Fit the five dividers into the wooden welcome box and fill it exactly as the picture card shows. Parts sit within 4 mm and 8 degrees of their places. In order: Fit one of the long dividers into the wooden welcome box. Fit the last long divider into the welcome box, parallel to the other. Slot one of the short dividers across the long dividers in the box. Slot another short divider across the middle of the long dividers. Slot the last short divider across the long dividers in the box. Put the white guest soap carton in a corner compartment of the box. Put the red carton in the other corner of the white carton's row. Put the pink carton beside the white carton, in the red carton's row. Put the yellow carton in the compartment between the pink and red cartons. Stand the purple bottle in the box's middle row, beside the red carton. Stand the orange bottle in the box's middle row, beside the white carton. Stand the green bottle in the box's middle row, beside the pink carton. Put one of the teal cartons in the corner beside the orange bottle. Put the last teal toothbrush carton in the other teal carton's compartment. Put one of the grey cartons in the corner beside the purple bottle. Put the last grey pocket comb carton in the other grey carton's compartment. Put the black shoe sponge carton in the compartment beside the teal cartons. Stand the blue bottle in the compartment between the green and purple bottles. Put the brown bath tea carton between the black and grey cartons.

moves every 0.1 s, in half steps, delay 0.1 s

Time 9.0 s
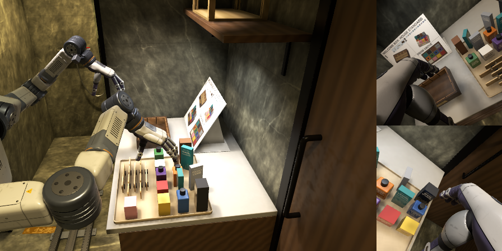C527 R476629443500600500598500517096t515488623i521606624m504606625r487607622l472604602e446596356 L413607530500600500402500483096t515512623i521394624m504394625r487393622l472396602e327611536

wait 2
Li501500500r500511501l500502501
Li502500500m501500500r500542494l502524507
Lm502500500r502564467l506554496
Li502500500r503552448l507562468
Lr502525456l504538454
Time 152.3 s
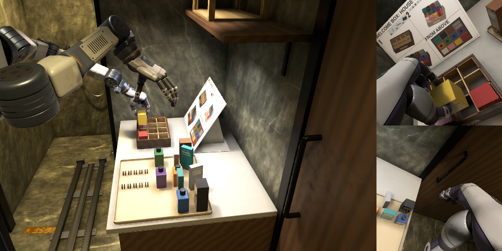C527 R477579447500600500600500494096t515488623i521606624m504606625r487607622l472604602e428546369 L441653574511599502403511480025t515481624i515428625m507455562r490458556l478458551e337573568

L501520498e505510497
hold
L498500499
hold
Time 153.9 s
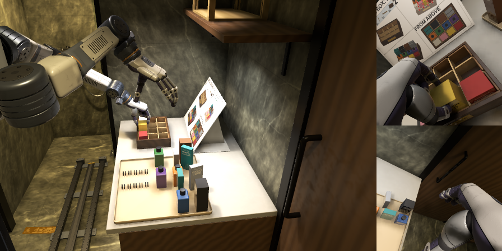C527 R477579447500600500600500494096t515488623i521606624m504606625r487607622l472604602e428546369 L440667574509600502402509481025t515481624i515428625m507455562r490458556l478458551e341580566

L500536500
L500528500
L500520500
L500510500
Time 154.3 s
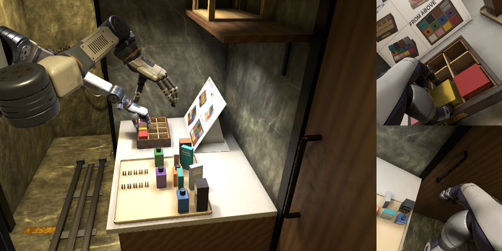C527 R477579447500600500600500494096t515488623i521606624m504606625r487607622l472604602e428546369 L441672574509600502402509481025t515481624i515428625m507455562r490458556l478458551e342584565

hold
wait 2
Lt501493499i501506499
Lt500499500i500500501
Lt500502500i500498500
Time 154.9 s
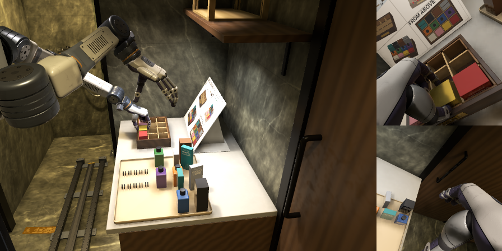C527 R477579447500600500600500495096t515488623i521606624m504606625r487607622l472604602e428546369 L440673574509600502402509481025t515481624i515427626m507455562r490458556l478458551e342584565

Lt500505500i500497500
Lt500507500i500495499m500501503r500501502l500501501
Lt500507500i500494499m500501506r500503503l501502505
Li500496500r500501506l500501503
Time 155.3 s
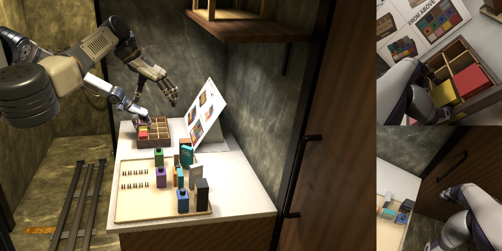C527 R477579447500600500600500494096t515488623i521606624m504606625r487607622l472604602e428546369 L441673574509600502402509481031t515485624i515422625m507456565r490459558l478459553e342584565

Lt501505500i501499500m500500506l501502505
L498490501m499500506r500501503l501501504
L499468502i500501500m499501505r500500502l501501504
L502438499t500498500r500500502l500500502
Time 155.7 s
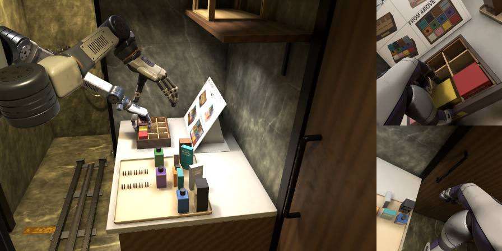C527 R477579447500600500600500495096t515488623i521606624m504606625r487607622l472604602e428546369 L440670574509600502402509481036t515489624i515420625m506456573r490460563l479461558e342582565

L505418489t500497500r500499503
L511418468r500500502l500500501
L522432440499500502500r500500502
L531456413499500504500
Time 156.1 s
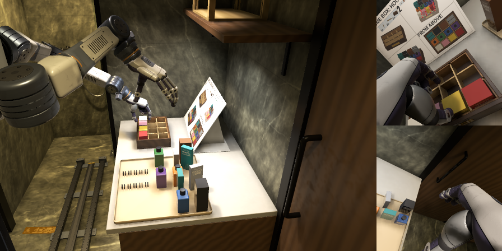C527 R476579447500600500600500495096t515488623i521606624m504606625r487607622l472604602e428546369 L442655568509600502402509481033t515487624i515421625m506457574r490460566l478461559e339576567

L538478400499500504500m500500501
L540494395499500504500
L539502390499500504500
L539502390499500504500
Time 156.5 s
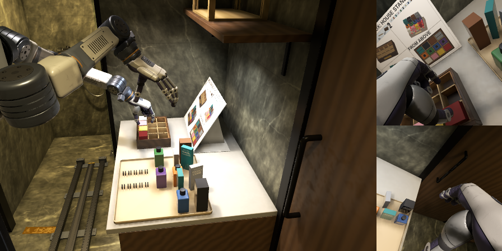C527 R477579447500600500600500494096t515488623i521606624m504606625r487607622l472604602e428546369 L450653548506600501402506481033t515486624i515421625m506457574r490460566l479461560e345587564

L540502388499500504500
L539502390499500504500
L539502390499500504500
L539502390499500504500
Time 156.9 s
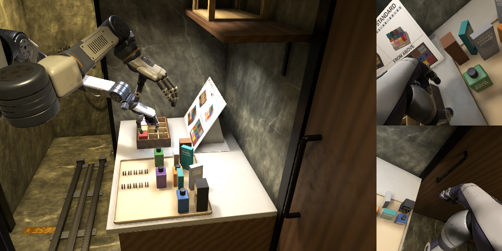C527 R477579447500600500600500494096t515488623i521606624m504606625r487607622l472604602e428546369 L457653526503600501402503480033t515486624i515421625m506457575r490460566l479461560e356602554

L539502390499500504500
L538502392499500504500
L539502390499500504500e568544431
L538504392499500504500
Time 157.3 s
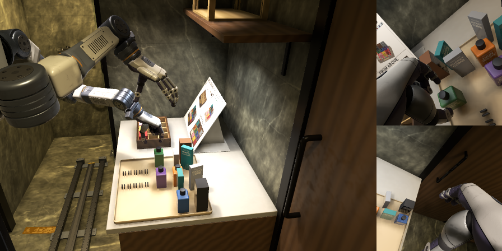C527 R477579447500600500600500494096t515488623i521606624m504606625r487607622l472604602e428546369 L465653504500600500402500480033t515486624i515421625m506457575r490460566l479461560e369613540

L537506396499500504500
L534514401499500504500
L531524413
L522536438499500502500
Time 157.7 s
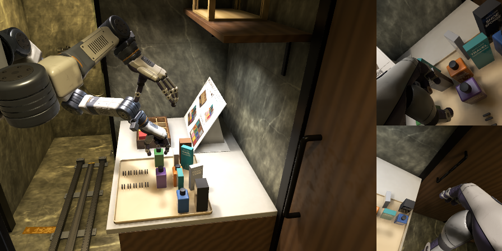C527 R477579447500600500600500494096t515488623i521606624m504606625r487607622l472604602e428546369 L472656484498600500402498480033t515486624i515421625m506457575r490460566l479461560e380619525

L510544470
L502538492
L498522499
hold
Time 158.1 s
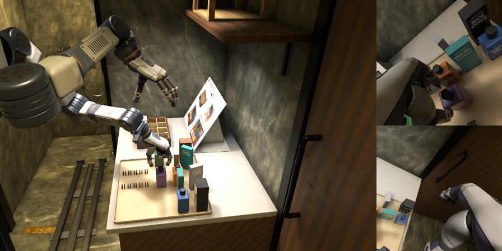C527 R477579447500600500600500495096t515488623i521606624m504606625r487607622l472604602e428546369 L474663480497600500402497480033t515486624i515421625m506457575r490460566l479461560e381621521

hold
hold
L506512502
L508524502
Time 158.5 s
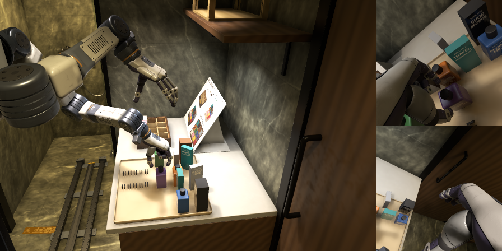C527 R477579447500600500600500494096t515488623i521606624m504606625r487607622l472604602e428546369 L474664480497600500402497480033t515486624i515421625m506457575r490460566l479461560e381621521

L506530500
L502528499
L501528498
L500524500
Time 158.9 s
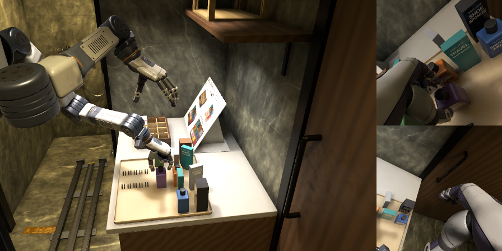C527 R477579447500600500600500494096t515488623i521606624m504606625r487607622l472604602e428546369 L475669480497600500402497480033t515486624i515421625m506457575r490460566l479461560e381621519

L500514500
L500506500500498500500
hold
hold
